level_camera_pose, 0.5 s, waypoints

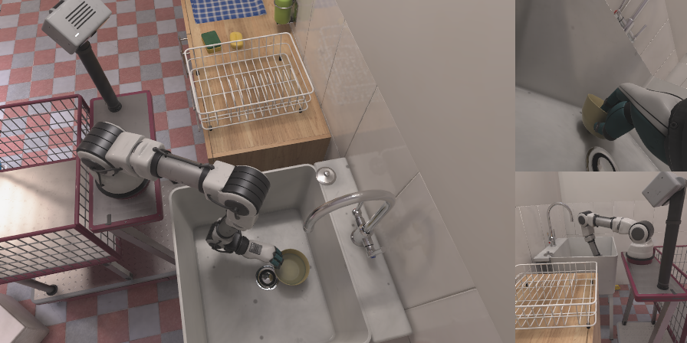R 83 1260 314, 51 84 -17, 81 -54 -25, 0, tips 17 40 123, 21 57 125, 4 55 124, -13 55 122. Camera 1327, 1 88 47, 100 -1 0
R521815329551584483581446475000t500500500i500500500m500500500r500500500

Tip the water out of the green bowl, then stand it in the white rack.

R521806326543583464588452494000t501520491i499485494m500496498r500496498
